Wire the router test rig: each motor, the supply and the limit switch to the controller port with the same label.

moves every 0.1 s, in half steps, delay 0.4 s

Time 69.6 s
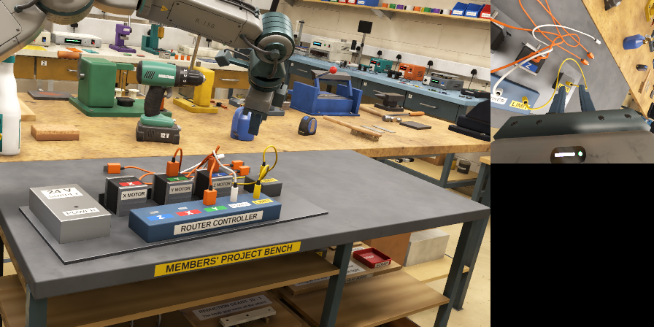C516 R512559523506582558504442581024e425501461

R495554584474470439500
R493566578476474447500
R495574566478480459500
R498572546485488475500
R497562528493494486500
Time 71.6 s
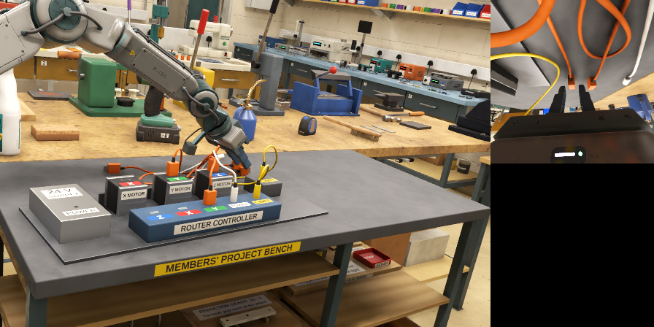C516 R511595562552572546434500575024e416517486

hold
R498500498500500500476
hold
R500498500
hold
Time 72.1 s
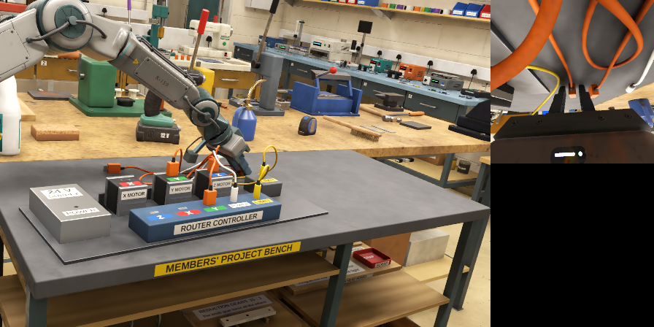C516 R512598563551572546433500574024e418519487

R500500500
hold
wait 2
R500484498
R498466496
R492436488496500504500
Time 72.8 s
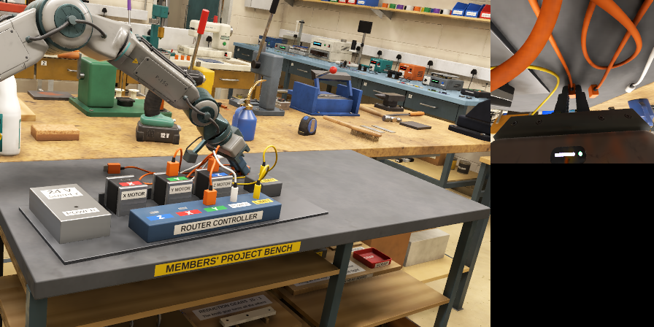C516 R511598563551572546433500574012e418519487

R485416479492500508500
R475400465487500515500e463452487
R464398449481502523500
R451406434473502531500
R443418416467502537500
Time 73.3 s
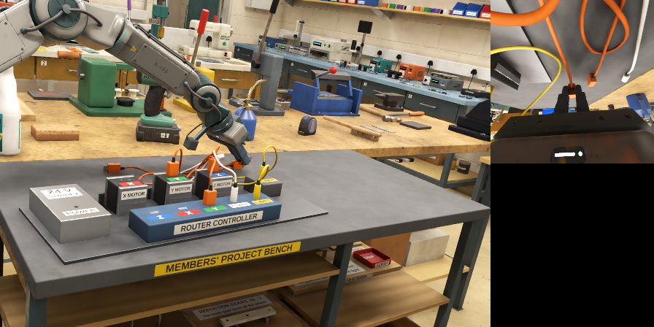C516 R510586560549575545433500574012e414512485

R434432405462502542500
R428446397460502546500
R424462389458502550500
R419472385456502552500
R417484383456502552500
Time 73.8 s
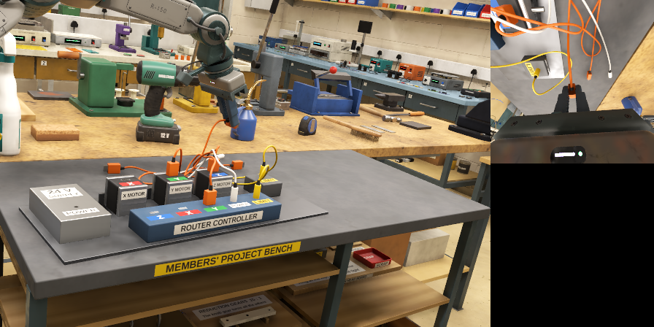C516 R496562541525594522434500575012e408502479

R415496383456502554500e506502496
R417508383458502554500
R419520387460502552500
R426536395464500545500
R436550408469500537500
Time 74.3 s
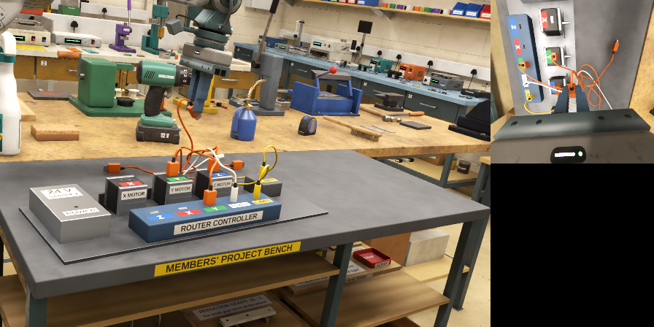C516 R474555510480597484435499576012e411499474

R451560432477500527500
R466566451485500517500
R481558473492500508500
R492544488
R498528494
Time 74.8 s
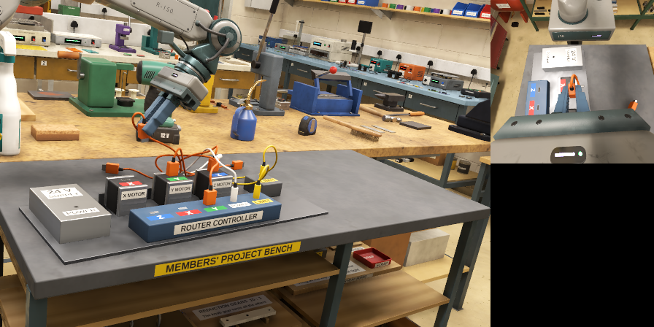C516 R456565484447574458437498577012e410498474

R500516498
hold
R500502500
hold
hold
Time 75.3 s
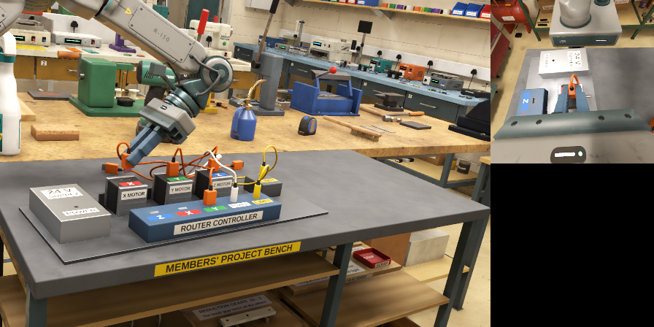C516 R454575480444570456437499578012e411500475

R500500500
R498504498498500502500
R496508496496500506500
R496510498
R498510500e498508508
R500510500
R500510500
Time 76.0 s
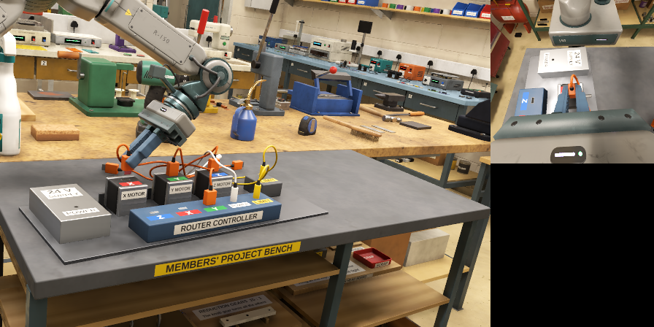C516 R453576480444569455437499578012e412501476

R500510500
R500512500
R500514500
R500518500
R498520500
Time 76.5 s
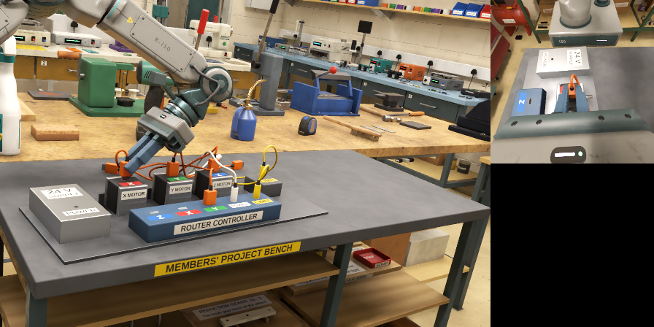C516 R453579480442568455437498578012e412503477

R498522500
R500522500
R500524500
R500526500
hold
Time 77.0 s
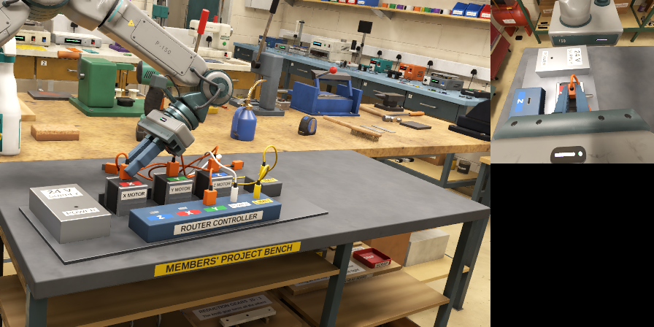C516 R453581480442568454437498578012e413504478

hold
R500522500
R500518500
R500512500
R498504500
R498500500
R500498500
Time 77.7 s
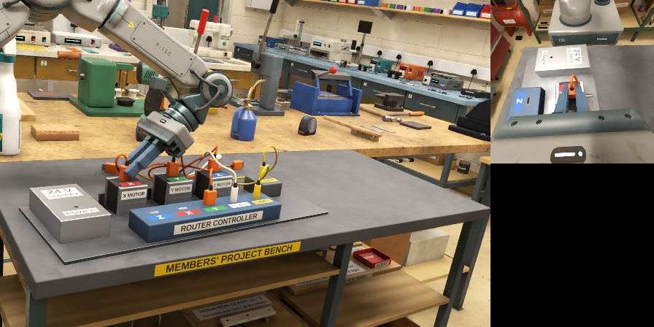C516 R453581480442568454437499578012e413504478

R500496500
R500496500500500500512
hold
hold
hold
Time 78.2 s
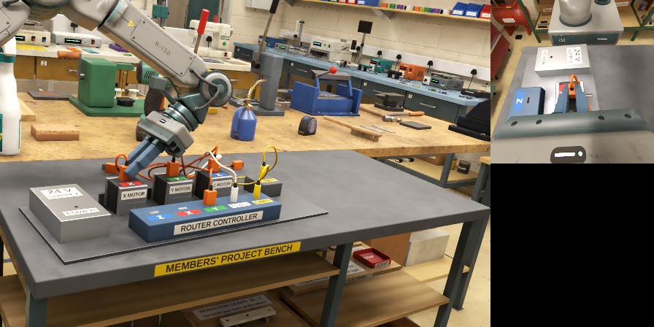C516 R453581480443568455437498578012e412503477

hold
hold
R504490504
R510476512502500498500
R521456527508500492500
R534442545513498483500
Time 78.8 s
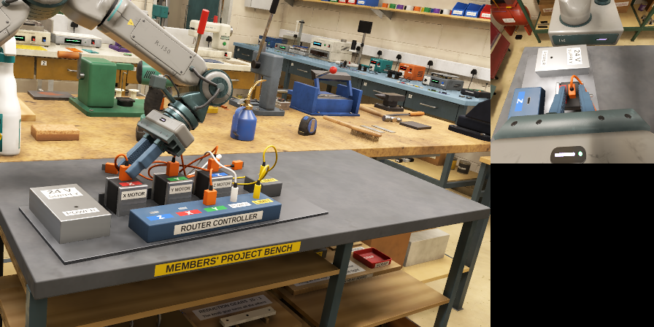C516 R453580480443568455437498577024e412503477

R547438566521498475500
R555442586527498467500
R564452602532496459500
R568466611538496454500e492502508
R569480619542496454500
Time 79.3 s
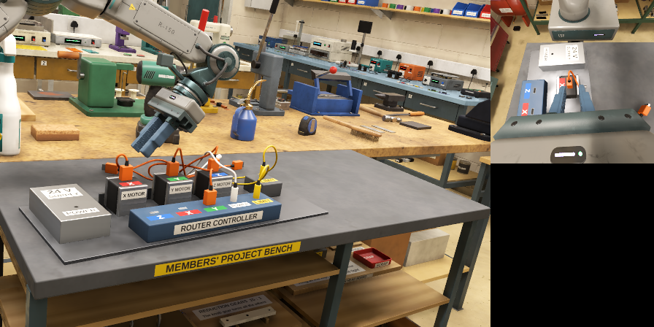C516 R461568490452579461436498577024e412501475

R569492623542496452500
R569504625544496450500
R569512627544496450500
R569522625544494452500
R565532624544494452500
